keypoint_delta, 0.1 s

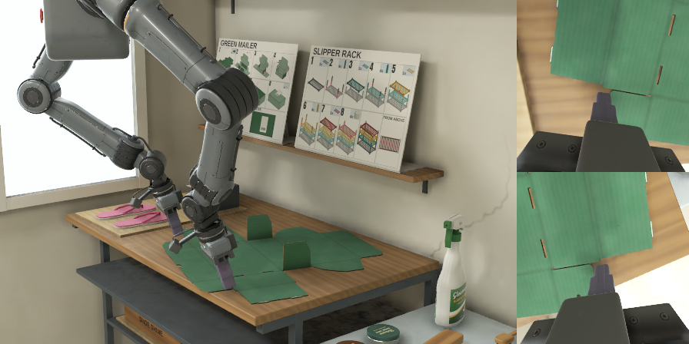R -73 667 1732, 28 95 11, 37 0 -93, 0. L -232 666 2137, 29 95 11, 37 0 -93, 0. Base. Camera 695, 0 23 97, 100 0 0

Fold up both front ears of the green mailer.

R498511504499501501499501501 L501512500502500495499500503 B500500500
